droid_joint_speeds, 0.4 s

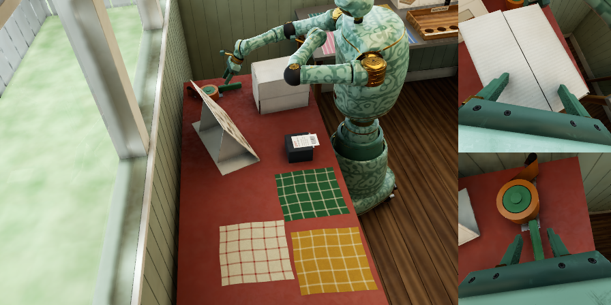R joints 71 33 -62 69 72 -73 44, 702 -248 82, 54 9 -84, 16 -99 0, 50. L joints 97 -4 -86 121 94 -118 131, 352 -121 216, 50 -29 -81, -50 -86 0, 100. Torso joints 295. Base. Camera 595 1641 1353, 6 -72 -70, -99 3 -11

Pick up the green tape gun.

[-0.08, -0.18, -0.01, -0.36, -0.14, 0.31, -0.23, 0.58, 0.00, 0.00, 0.00, 0.00, 0.00, 0.00, 0.00, 0.09, 0.000, 0.000, 0.000, 0.000]
